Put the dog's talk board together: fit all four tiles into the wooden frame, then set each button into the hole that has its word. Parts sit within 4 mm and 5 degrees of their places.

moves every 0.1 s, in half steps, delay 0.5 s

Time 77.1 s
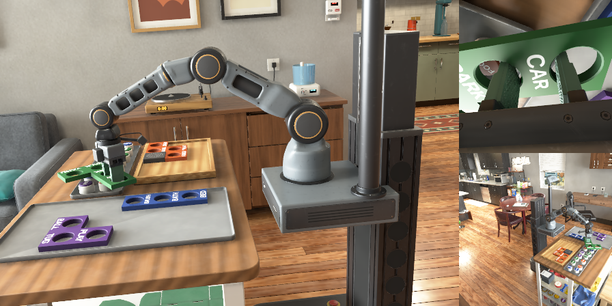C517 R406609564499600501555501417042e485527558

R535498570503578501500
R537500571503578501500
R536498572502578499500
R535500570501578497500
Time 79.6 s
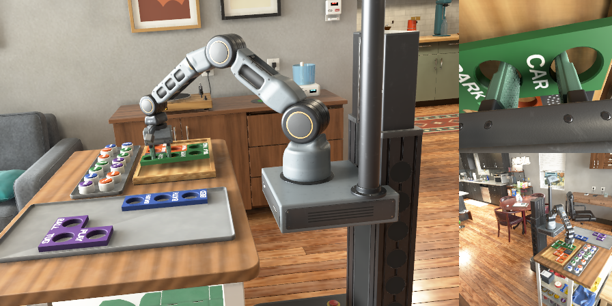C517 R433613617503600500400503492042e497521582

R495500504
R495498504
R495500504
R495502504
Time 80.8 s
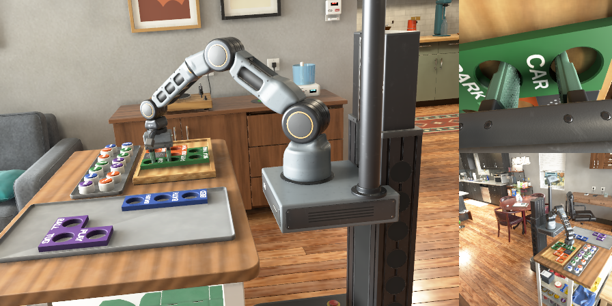C517 R432617618501600500400501492042e495523583

hold
hold
hold
hold
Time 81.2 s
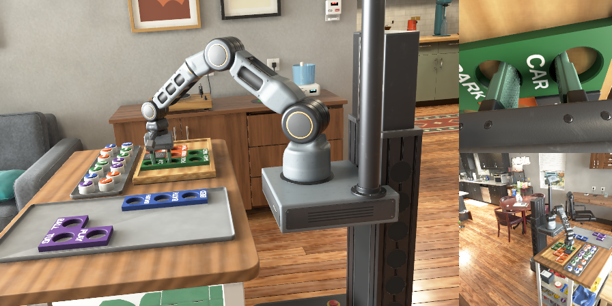C517 R432618618500600500400500492042e496523583

hold
R499478498
R500460496
R505462482
R512478464500500500503
R520478429
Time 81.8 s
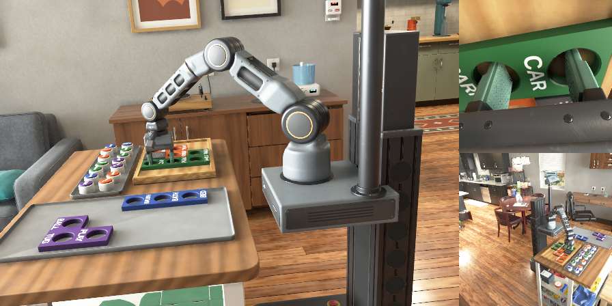C517 R432618618500600500400500492063e496523583

R530476398
R534486383
R535496376
R538500372
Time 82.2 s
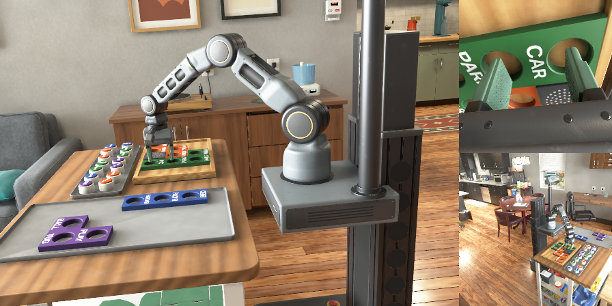C517 R433612616500600500400500492063e498519581

R539500370
R538500372
R536502373498502501500
R536508378
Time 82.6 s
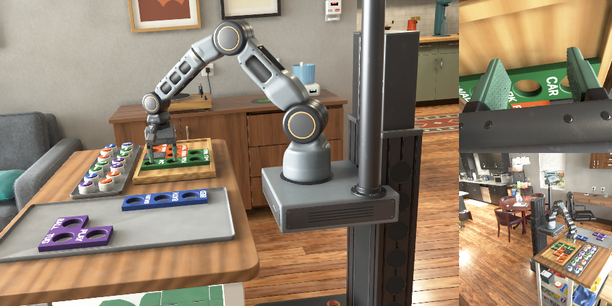C517 R438608597500600500400500492066e504510571

R533514386
R524514414
R515512447
R506506475
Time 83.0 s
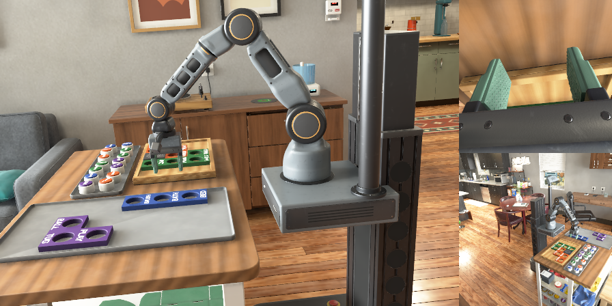C517 R446608569500600501400500492066e511503559

hold
R499500498
hold
hold
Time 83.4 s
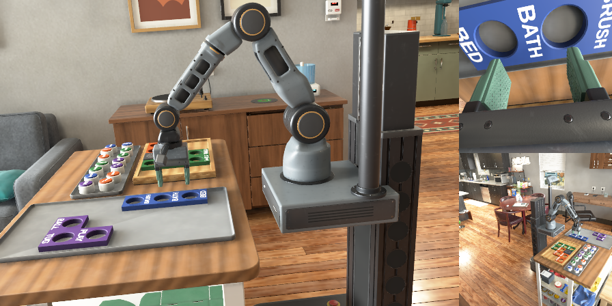C517 R453610545499600500400499492066e514501551

hold
R500516500
R500532500502500499500
R500538500
R500532500
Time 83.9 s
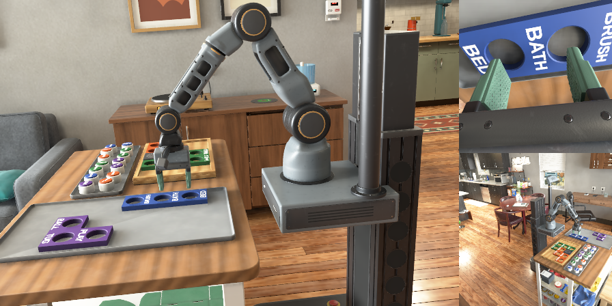C517 R454611542499600500400499492066e514501549

R500524500
R500518500500500500468
R500510500
R500506500
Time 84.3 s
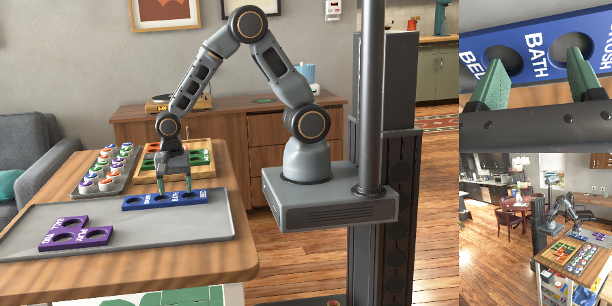C517 R453615542500600500400500493066e512503549

hold
hold
hold
hold
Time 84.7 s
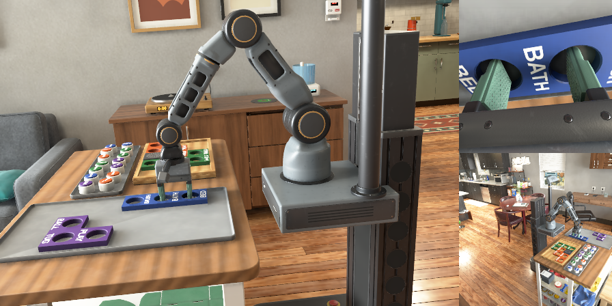C517 R454620542500600500400500493066e508505548

hold
hold
hold
R500484500
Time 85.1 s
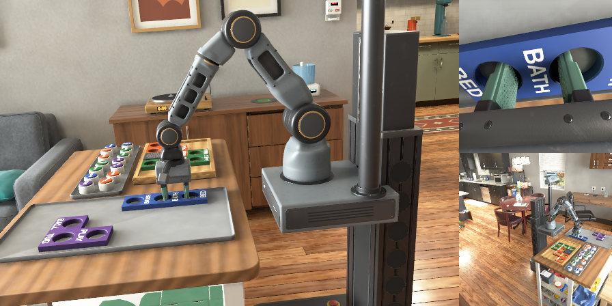C517 R454621542500600500400500493044e508505548

R500470500
R500458500
R499456503500500500490
R500466515498500501500
R501480535
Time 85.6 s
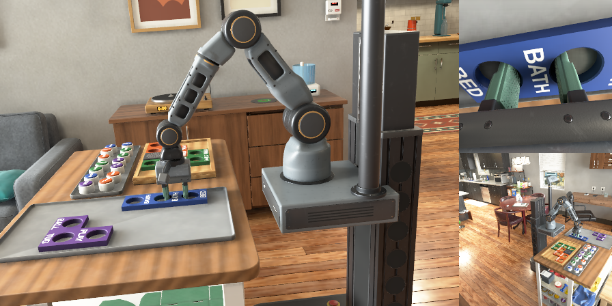C517 R454621542500600500400500493042e508505548

R500486566498500501500
R499484593496500500500
R498488609496500500500
R499492615496500502500
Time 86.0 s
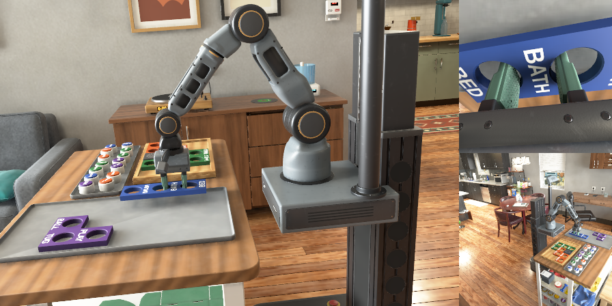C517 R453612542500600500400500492042e513502549

R499496617496500502500
R499498617496500502500
R498504614496498502500
R500508604
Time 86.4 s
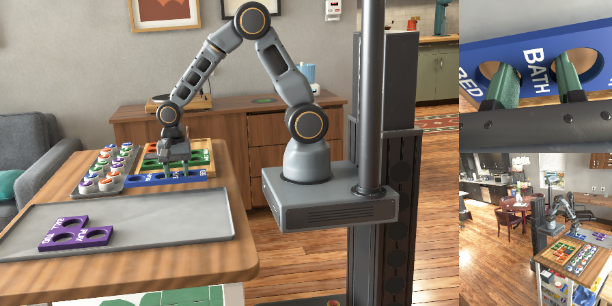C517 R454609558499600497400499492042e516501555

R500508580498500501500
R499506551
R499504522500500500500
hold
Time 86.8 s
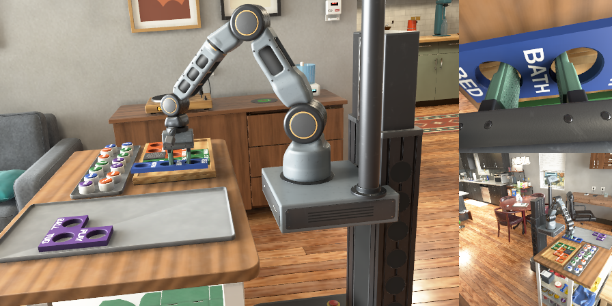C517 R454608584498600494400498492042e515502565

hold
hold
hold
R500500500
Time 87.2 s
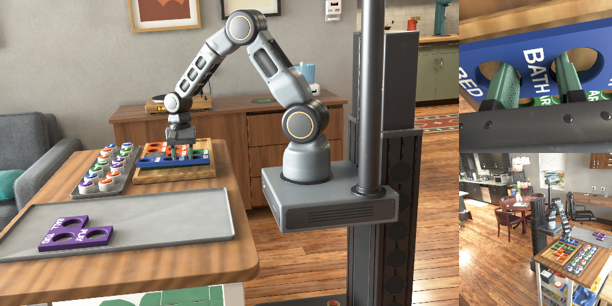C517 R454610599498600492400497492042e513505573

R500504500
R500508500
R500510500
R500510500
R500510500
R500510500
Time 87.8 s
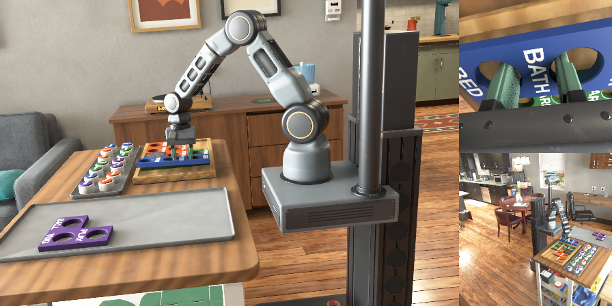C517 R454610599498600492400497492042e512505573

R500510500
R500512500
R501508502
R502504504
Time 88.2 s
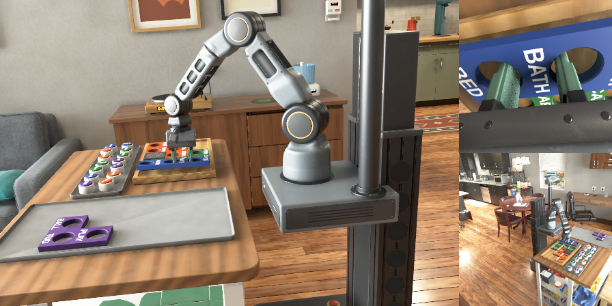C517 R454612599498600492400497492042e511506574

R503500505
R504500505
R504500503
R501504502
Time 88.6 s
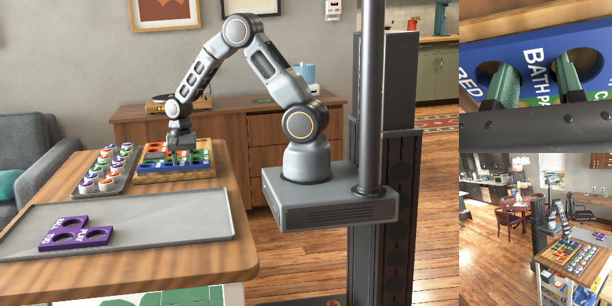C517 R454615599498600492400497492042e510507574

R500508500502500499500
R500508500506500499500
R499506498510500498500
R496508497510500498500
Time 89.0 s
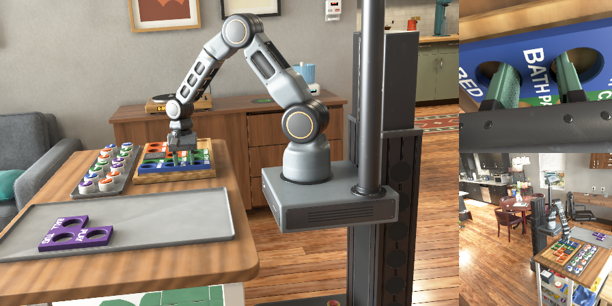C517 R454615600498600492400497492042e510507575

R496508497508500498500
hold
hold
R500500500
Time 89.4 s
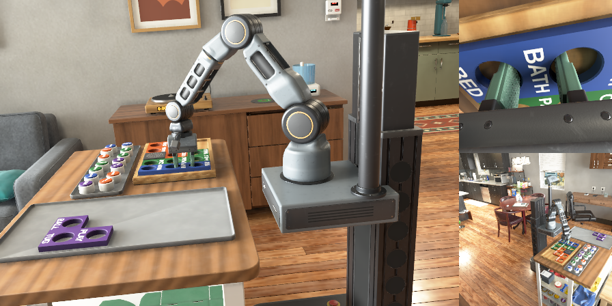C517 R454617600499600495400498492042e509507575

hold
R500500500500500500521
hold
hold
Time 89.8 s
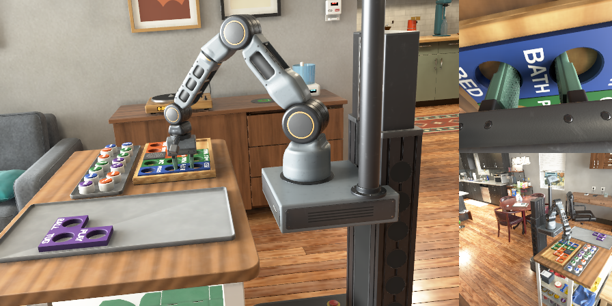C517 R454618599500600500400500492042e508508573

hold
hold
hold
hold
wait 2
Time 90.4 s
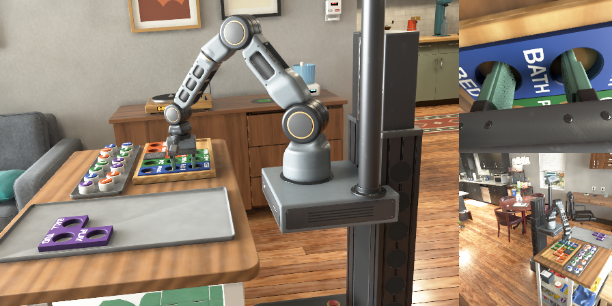C517 R454618599500600500400500492059e508508573

R502480499
R499460498
R490462487500494500500
R474478472502488499503
R450480448504476500500
R428476425505466502500
R416482409505458502500
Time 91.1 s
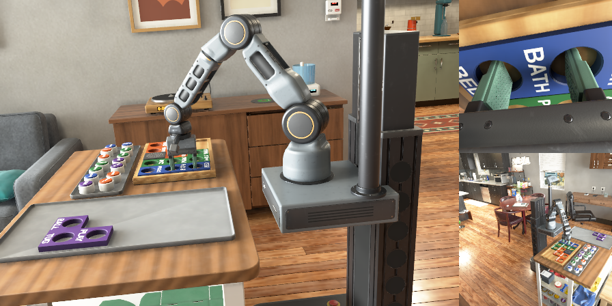C517 R454616599500600500400500492063e509507573

R413494404505456502500
R412498400506454504500
R415498398504454505500
R419498397504452505500
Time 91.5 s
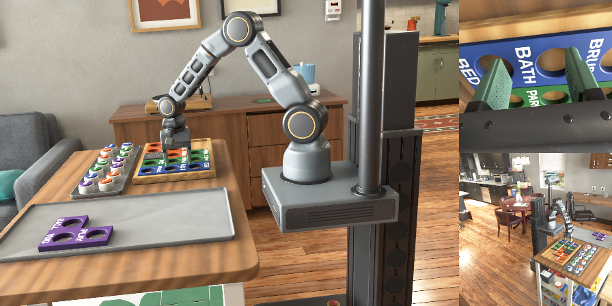C517 R448610593500600502402500482063e510506569

R420500394504452505500
R424500390505450506500
R430500387503450507500
R434498383503448507500
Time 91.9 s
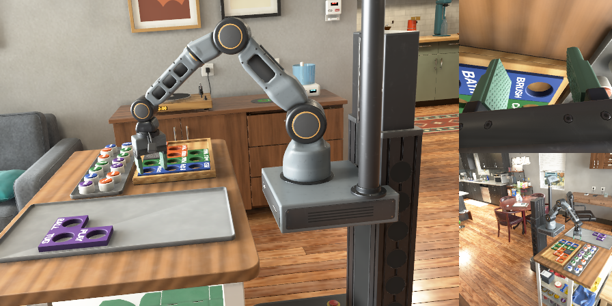C517 R429607573497600506413500452066e501510560

R440500380503446507500
R444500376502444508500
R450500378500446509500
R455508380500446509500
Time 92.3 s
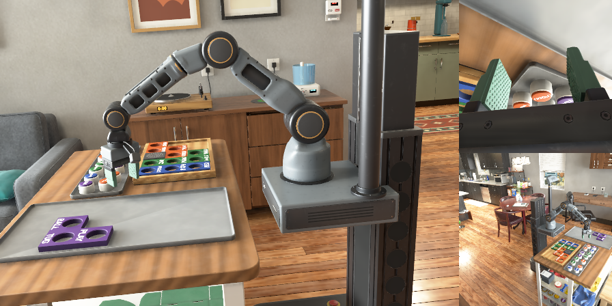C517 R412607550491599508435500424066e492518550

R463516392500452509500
R473516422499466507500
R484512457499480503500
R492506484
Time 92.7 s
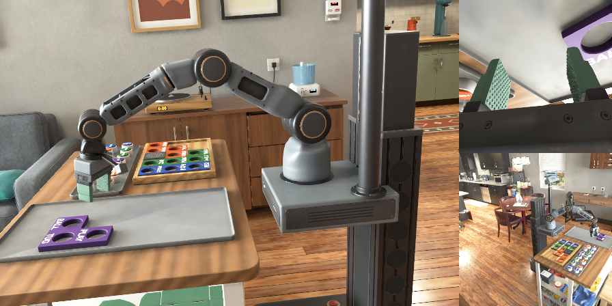C517 R399607524484599506470501405066e486529539

R497504495498498501500
R498500501
hold
R499502503
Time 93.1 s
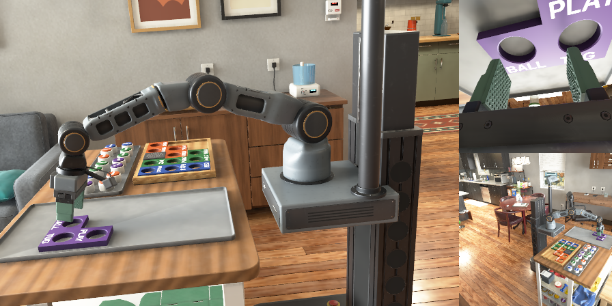C517 R391609501478597500504500400066e481544529

R500516500
R500528500
R500536500
R500534500
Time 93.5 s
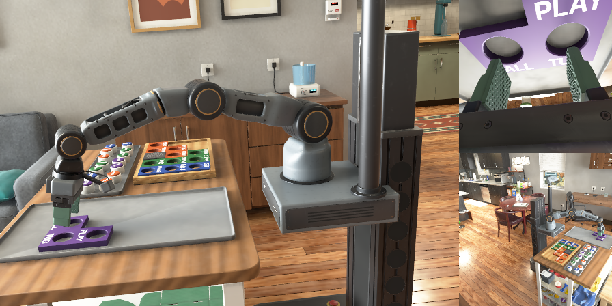C517 R390610499477597498507500400066e480546528

R500526500
R500516500501500502468
R501510502
R501506502
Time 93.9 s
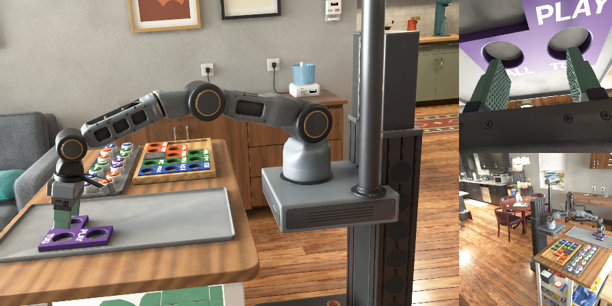C517 R390613499477597498507500400066e480548528

hold
hold
hold
R500502500
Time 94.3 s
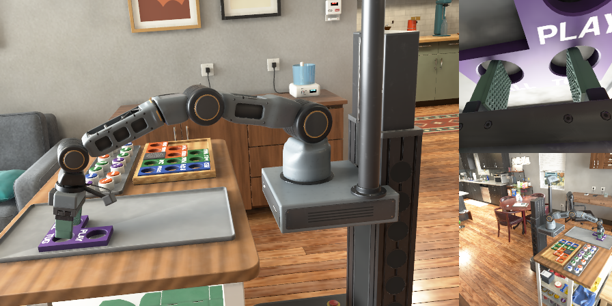C517 R390619499477597498507500400066e479550528

hold
hold
hold
hold
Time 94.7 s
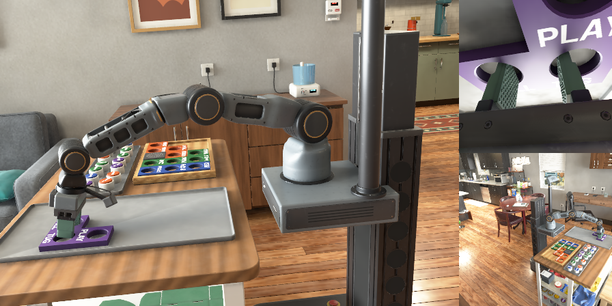C517 R390620499476597498507500400046e479550528

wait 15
R500488500
R500472500
R500456500
R501454502
R501466513500506500500
R506480532500516500500
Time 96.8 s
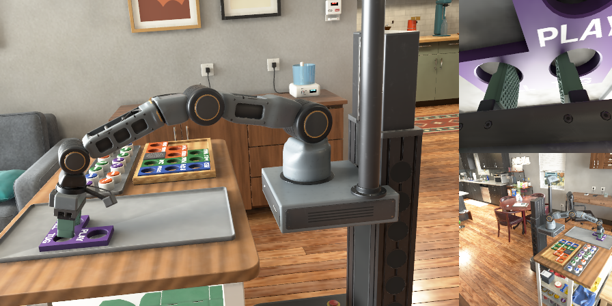C517 R390620499477597498507500400044e479550528

R512484567500532500500
R520482599500548500500
R524486619498558501500
R527494624498562501500
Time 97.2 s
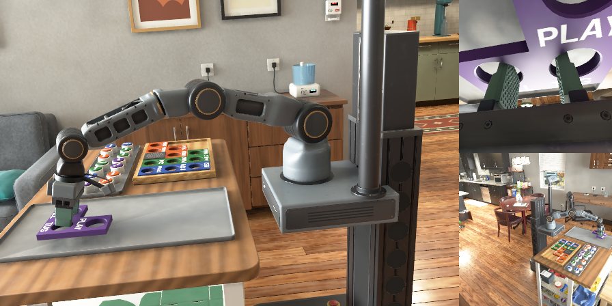C517 R390611499476597498507500400044e480546528

R529498628500564500500
R530498625500562500500
R533498628500564500500
R534498625502562499500
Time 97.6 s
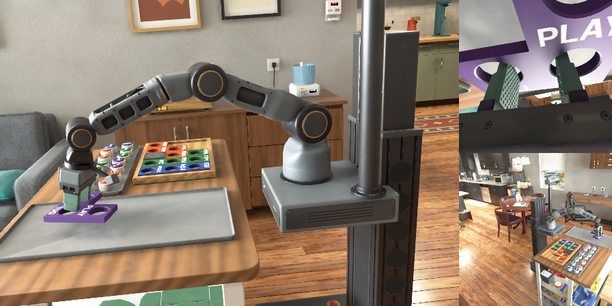C517 R393608516476597505479500402044e483536533

R536498624502562499500
R537498622500562500500
R539500623500564500500
R543500621502562499500
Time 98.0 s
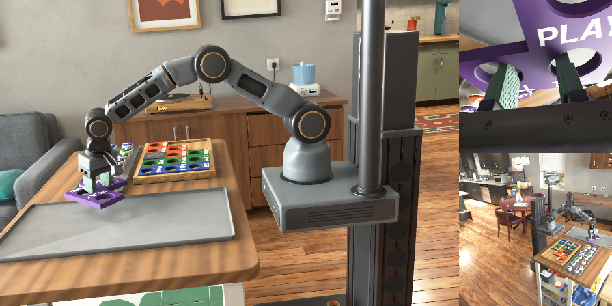C517 R400607543480597514437498423044e487526544

R545498620502562499500
R548498621501564502500
R550498618501562502500
R551498615500560500500
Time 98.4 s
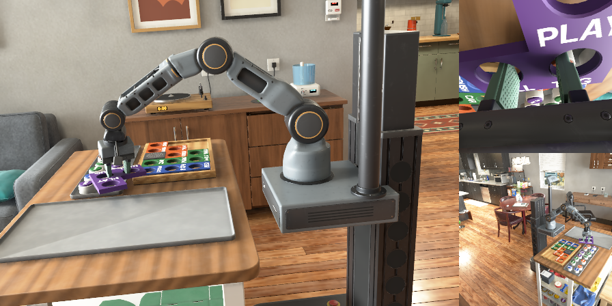C517 R408607570489597521408498460044e490521555

R554498616502562499500
R556500615502562499500
R559498614502562499500
R559498612502560499500
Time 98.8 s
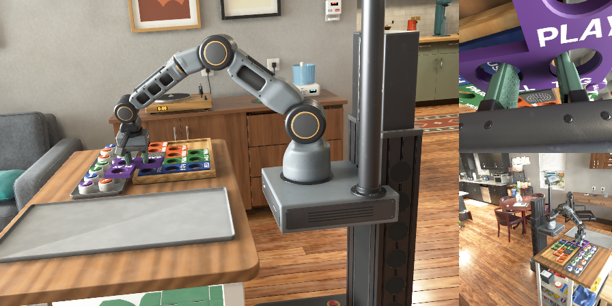C517 R418607596500597524400498507044e492520566

R560500609502560499500
R561500608503560501500
R563498607503560501500
R563498607500558500500
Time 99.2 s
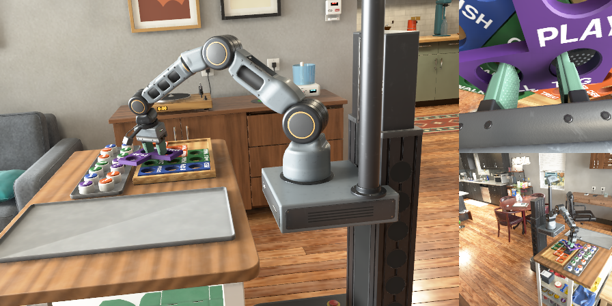C517 R431607621511597522414498551044e494521577

R560504605500558500500
R555510596502552499500
R541510569502538499500
R527508545502524499500
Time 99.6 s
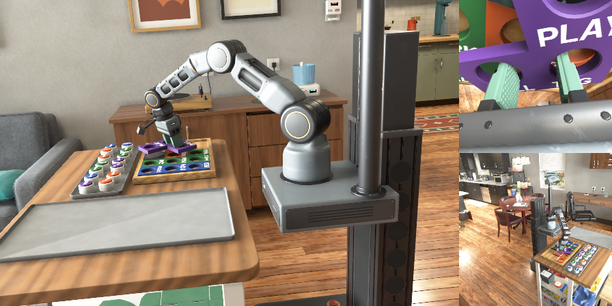C517 R444607645520597516445497584044e497525590

R512504521502512499500
hold
hold
hold
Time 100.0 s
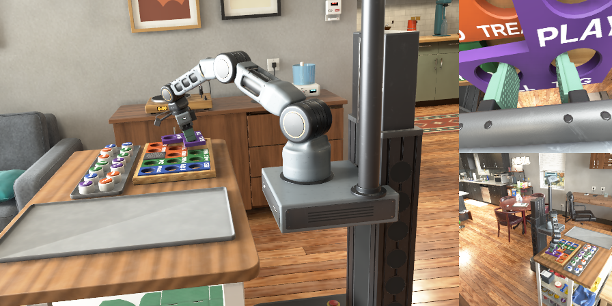C517 R457608667525597507484498599044e501535603

hold
hold
R499498498
hold
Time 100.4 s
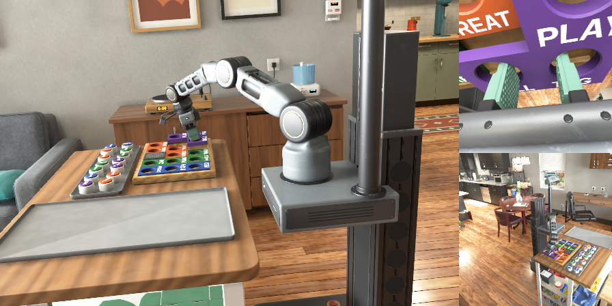C517 R460609671525597505492497600044e502540607

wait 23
R502502499
R502508499
R500510500
R500512500
R500510500
R500510500
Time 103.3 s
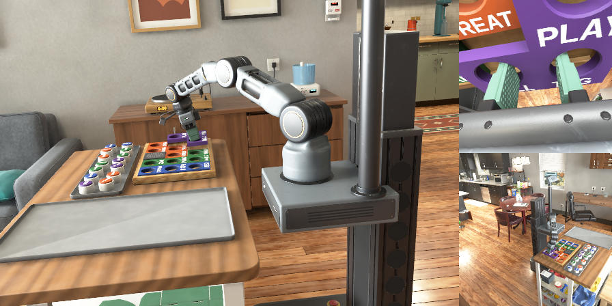C517 R459609671525597505491497600043e502539607

R500510500
R499508498
R497502495
R495498494
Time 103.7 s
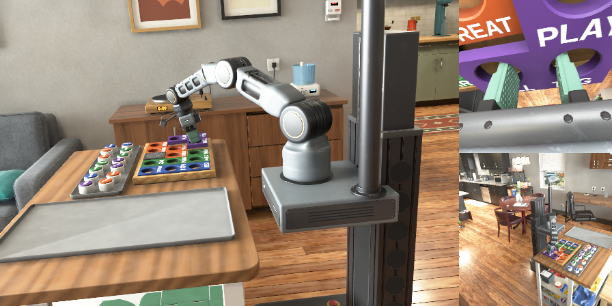C517 R460612670525597505491497600043e501540607

R496500495
R498506496
R499508498
R499508498
